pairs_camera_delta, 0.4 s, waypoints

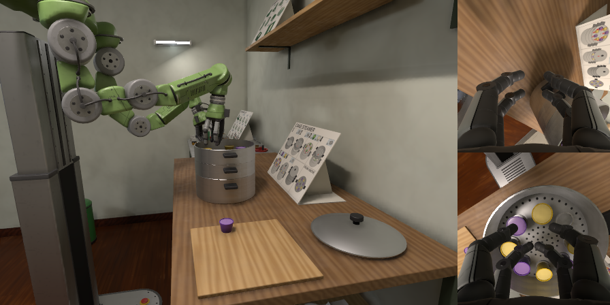R -62 -46 1045, -11 96 25, 27 -21 94, 50, tips 18 -33 146, 18 33 147, -18 8 147, -18 -8 147. L -96 -63 1327, 38 93 3, 83 -32 -46, 30, tips 18 23 147, 18 -23 146, -18 -23 147, -18 23 146. Base. Camera 1242, -2 -98 -21

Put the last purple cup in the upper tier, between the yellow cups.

R: position x=+64 y=+7 z=-137 rotation rx=-1.1 ry=+0.5 rz=-2.4 grip=-1 thumb thumb_x=+0 thumb_y=+0 thumb_z=+0 index index_x=+0 index_y=+0 index_z=+0 middle middle_x=+0 middle_y=+0 middle_z=+0 ring ring_x=+0 ring_y=+0 ring_z=+0 | L: position x=+1 y=+0 z=-1 rotation rx=+0.1 ry=+0.0 rz=+0.0 thumb thumb_x=+0 thumb_y=+1 thumb_z=+0 index index_x=+0 index_y=+0 index_z=+0 middle middle_x=+0 middle_y=+0 middle_z=+0 ring ring_x=+0 ring_y=+0 ring_z=+0 | base forward=+0 left=+0 turn_left=+0.0
